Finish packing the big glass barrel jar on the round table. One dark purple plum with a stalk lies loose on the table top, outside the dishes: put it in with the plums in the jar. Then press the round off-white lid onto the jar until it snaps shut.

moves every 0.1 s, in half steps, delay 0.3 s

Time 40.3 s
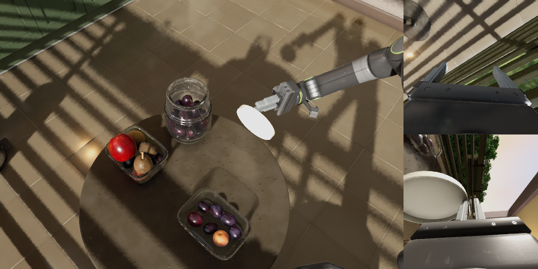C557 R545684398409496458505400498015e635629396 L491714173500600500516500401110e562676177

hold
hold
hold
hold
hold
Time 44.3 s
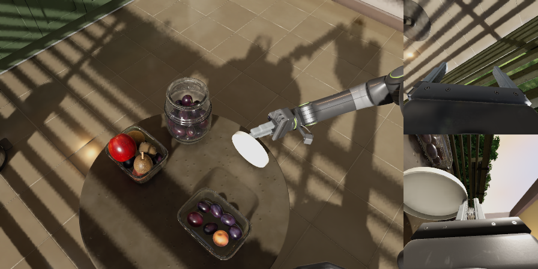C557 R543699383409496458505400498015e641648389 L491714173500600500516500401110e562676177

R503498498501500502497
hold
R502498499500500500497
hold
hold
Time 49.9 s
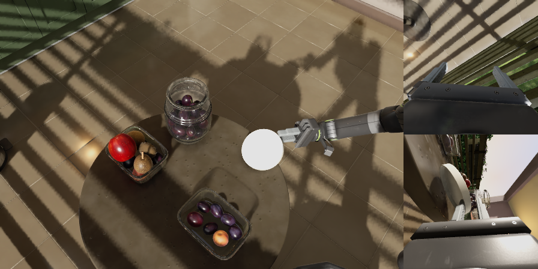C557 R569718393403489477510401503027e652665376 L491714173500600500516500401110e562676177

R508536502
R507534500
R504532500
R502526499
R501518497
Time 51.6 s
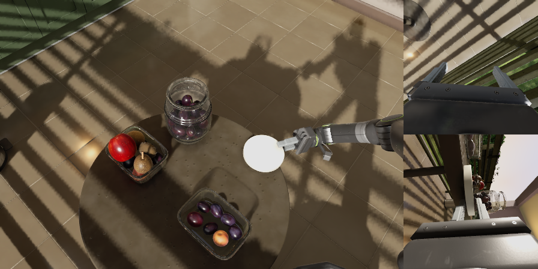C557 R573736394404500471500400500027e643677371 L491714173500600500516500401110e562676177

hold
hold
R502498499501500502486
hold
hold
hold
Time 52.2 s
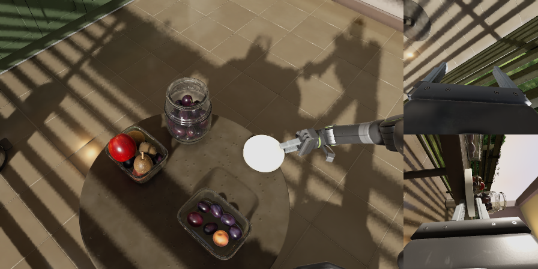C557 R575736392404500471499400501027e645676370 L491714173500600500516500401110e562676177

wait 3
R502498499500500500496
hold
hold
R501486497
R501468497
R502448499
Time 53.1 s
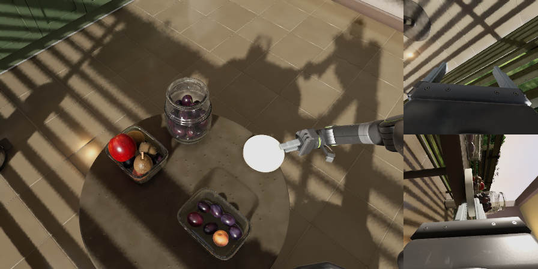C557 R575736392404500471500400500016e644676370 L491714173500600500516500401110e562676177

R503430501
R502422499
R502418499
R497416502500498500500
R489416505502496499500
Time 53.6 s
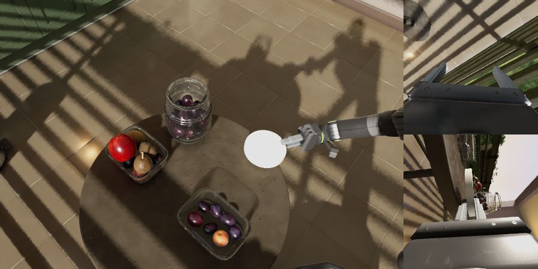C557 R574728392404500471500400500016e652666375 L491714173500600500516500401110e562676177

R468416510502492499500
R449418519500490500500
R434420526500488500500
R429424526501488502500
R425426527501490506500
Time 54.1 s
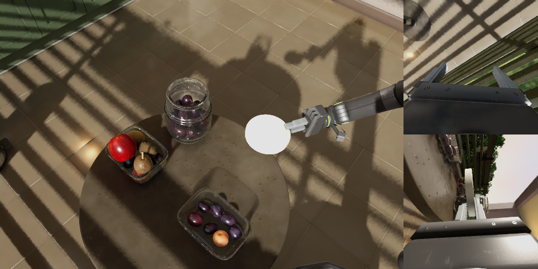C557 R571704394405502468498400499016e654641386 L491714173500600500516500401110e562676177

R423428528501490509500
R421432527500492507500
R416438527500496504500
R410450529500500500500
R405462529501504495500
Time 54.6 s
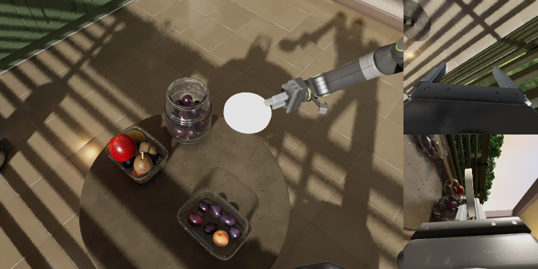C557 R551684402409501458500400498016e635625396 L491714173500600500516500401110e562676177

R403470529503508489500
R403476529503510486500
R409484527506512482500
R420492523506514480500
R446496514506510482500
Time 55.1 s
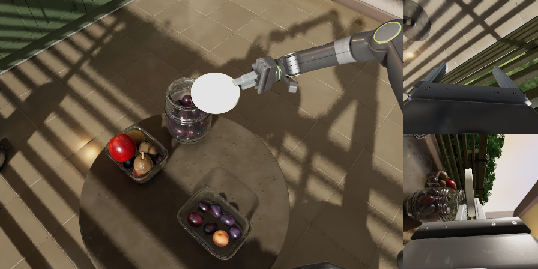C557 R527672409410502457498400498016e619622399 L491714173500600500516500401110e562676177

R472500508504506488500
R490500503
R502498499502502499500
R505498497
hold
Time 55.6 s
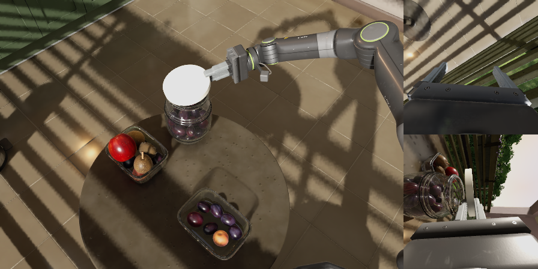C557 R506670415408520467481402494016e611623399 L491714173500600500516500401110e562676177

R505498497
R506506499
R509514499499500503500
R509518499
R508520498
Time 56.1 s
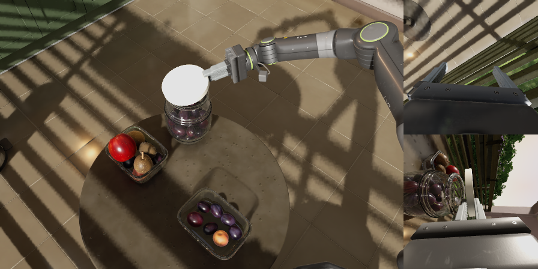C557 R505671416408521467480402493016e610623399 L491714173500600500516500401110e562676177

R505516497
R502512496
R502504496
hold
hold
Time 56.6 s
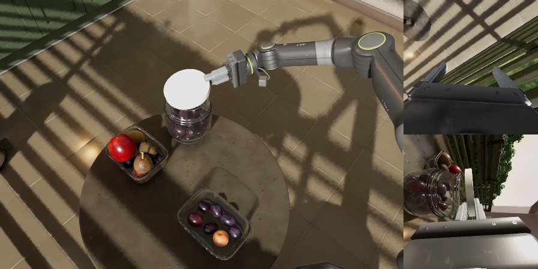C557 R506676416408520467481402494016e612631398 L491714173500600500516500401110e562676177

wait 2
R505496497
R507494496501502502500
hold
R503496498500500500500
R503496498
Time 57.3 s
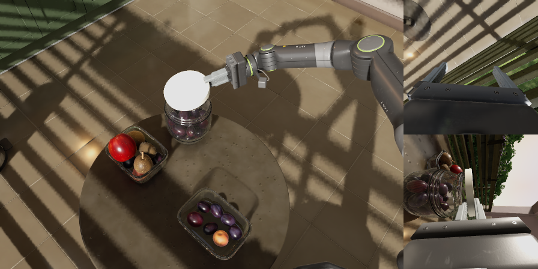C557 R506677416408520467481402494016e612632398 L491714173500600500516500401110e562676177

hold
R502496496500500500510
R502496496500500500508
hold
hold
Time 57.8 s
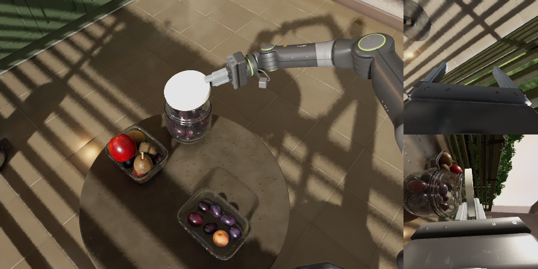C557 R506677416407520468481402494016e612631398 L491714173500600500516500401110e562676177

hold
hold
R509496499
R515496502
R516500504
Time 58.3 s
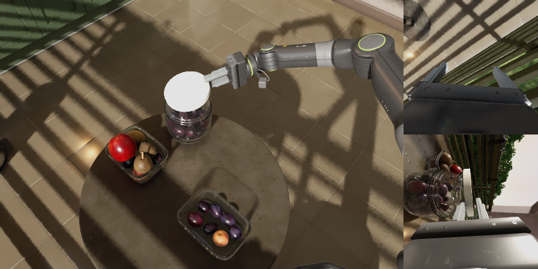C557 R506677416407520468481402494024e612631398 L491714173500600500516500401110e562676177

R514508503
R509514499
R505518497
R503516498
R503516498
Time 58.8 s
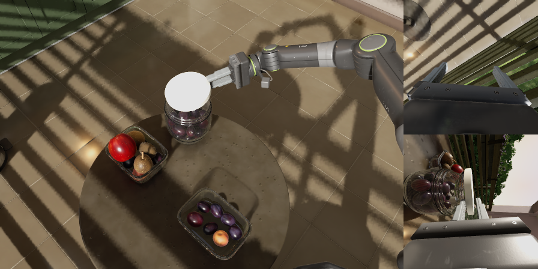C557 R509678417407520468481402494024e613632398 L491714173500600500516500401110e562676177

R503510498
hold
hold
hold
R521496504
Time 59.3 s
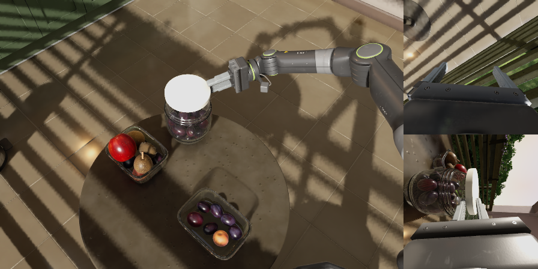C557 R509683417407520468481402494024e613638397 L491714173500600500516500401110e562676177

R537496510
R538494509503498498500
R529494506507494496500
R520492502511488491500
R510490501513484487500
R503486498516480483500
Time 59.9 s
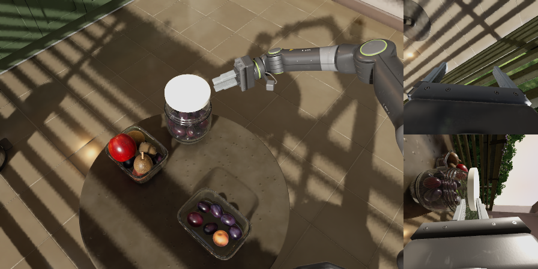C557 R514683419408521468480402493024e615634398 L491714173500600500516500401110e562676177

R498484497519478481500
R495484496522478482500
R495484496525476483500
R494484494526476484500
R493484492524478485500
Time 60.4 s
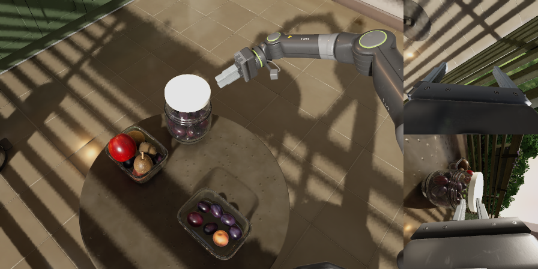C557 R516681420417537458471407476024e611628398 L491714173500600500516500401110e562676177

R493484492524478485500
R493484492526478484500
R491484494527478486500
R491484494525476487500
R490488492525476487500
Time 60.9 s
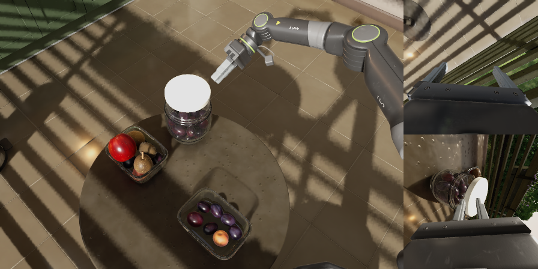C557 R513677419435559452466421449024e603625398 L491714173500600500516500401110e562676177

R488490491527478486500
R485492490527478486500
R484494489527478486500
R481498488527480483500
R479500489527482483500
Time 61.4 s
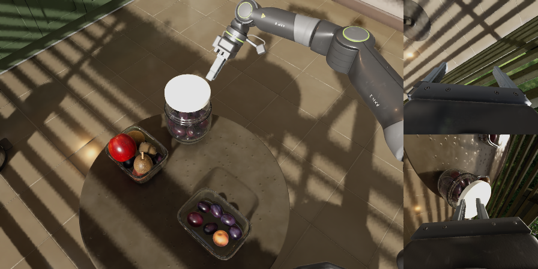C557 R509674418454578457471441425024e593626397 L491714173500600500516500401110e562676177

R477502488528484481500
R474504488529488478500
R473506486528492476500
R473506486528494476500
R476506487527496479500
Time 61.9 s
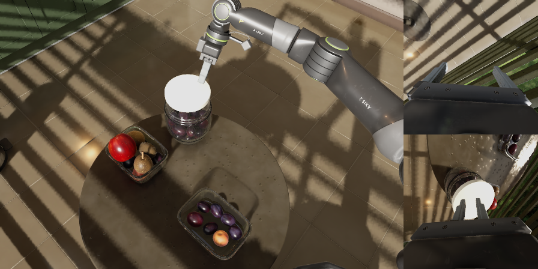C557 R503674415474592472479466408024e579631392 L491714173500600500516500401110e562676177

R478506487524496481500
R488504491518498487500
R493500492514498492500
hold
R503498498502500499500
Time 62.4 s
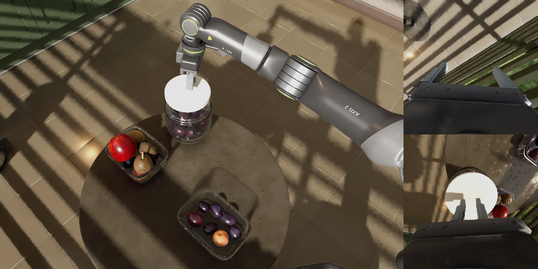C557 R494676412496600494480493402024e561636382 L491714173500600500516500401110e562676177

hold
hold
hold
hold
R503500498
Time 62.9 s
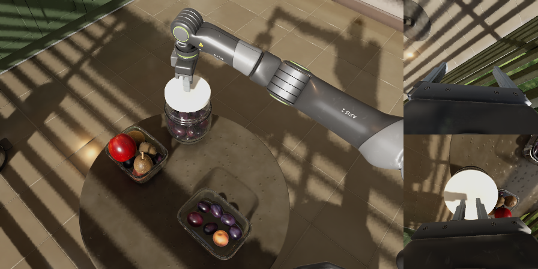C557 R493677412500600500481500402024e558637380 L491714173500600500516500401110e563676177

hold
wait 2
R502508496
R502520496
R503526498
R503522498
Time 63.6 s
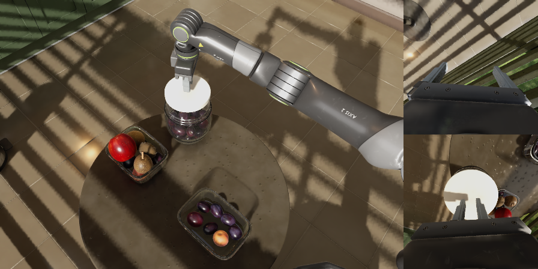C557 R493677412500600500481500402024e558637380 L491714173500600500516500401110e562676177

R503512498
hold
hold
hold
R503514498
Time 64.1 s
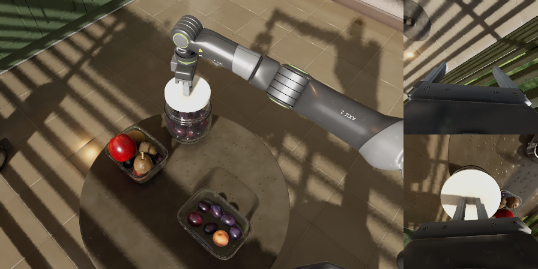C557 R493682412499600500481500402024e558639379 L491714173500600500516500401110e562676177

R503520498
R503526498
R503534498
R503540498
R503546498
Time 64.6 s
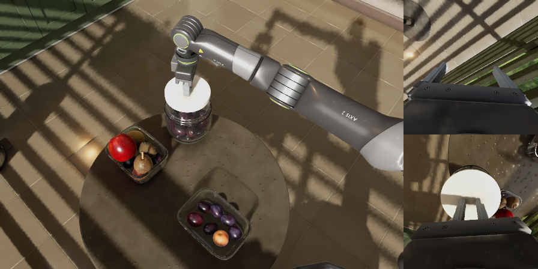C557 R493682412499600500481500402024e558639379 L491714173500600500516500401110e562676177

hold
R503542498
R503534498
R503522498
R503514498
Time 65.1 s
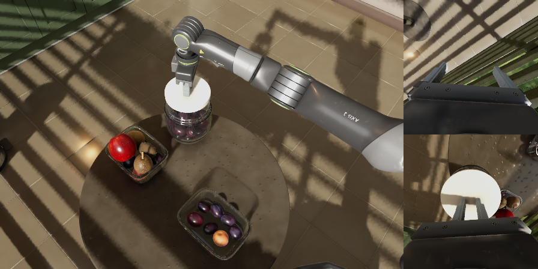C557 R493682411498600501481501402024e557640379 L491714172500600500516500401110e562676177

R503506498
R503504498
hold
hold
R503490498500500500540
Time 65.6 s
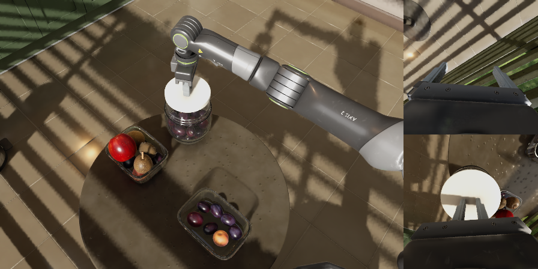C557 R493682412500600500481500402024e557640379 L491714173500600500516500401110e562676177

R503474498500500500540
R503448498501500502540
R506430494501500502540
R506428494500500500540
R505436497500500500537
R503452498
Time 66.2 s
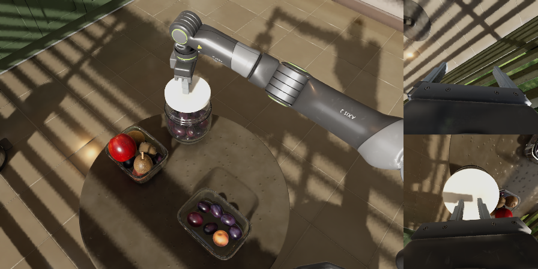C557 R492677412500600500481500402039e558637379 L491714173500600500516500401110e562676177

R503468498
R505484497
hold
hold
R503498498
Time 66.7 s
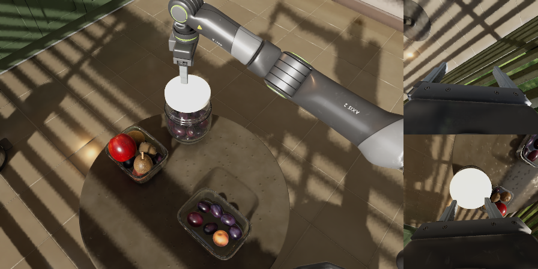C557 R493662411500600500481500402072e555630379 L491714173500600500516500401110e562676177

hold
hold
hold
hold
hold
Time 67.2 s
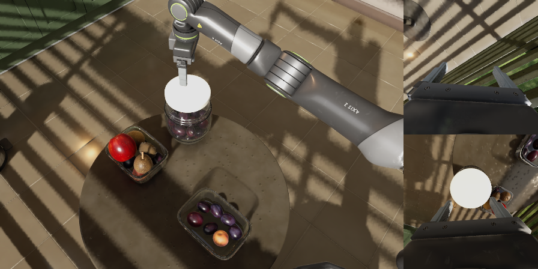C557 R493661411500600500481500402090e555630379 L491714173500600500516500401110e562676177

hold
hold
hold
hold
hold
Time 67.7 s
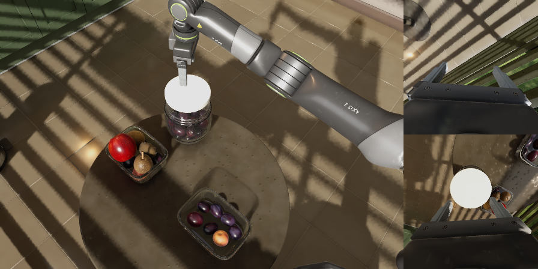C557 R493661411500600500481500402090e555630379 L491714173500600500516500401110e562676177

hold
hold
hold
hold
hold
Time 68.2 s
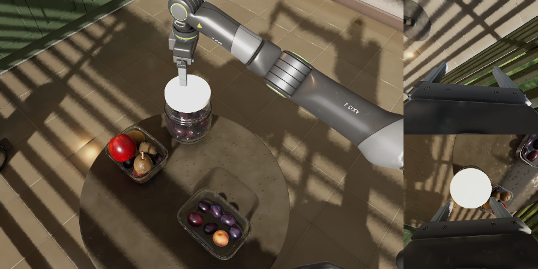C557 R493662411500600500481500402090e555630379 L491714173500600500516500401110e562676177

done
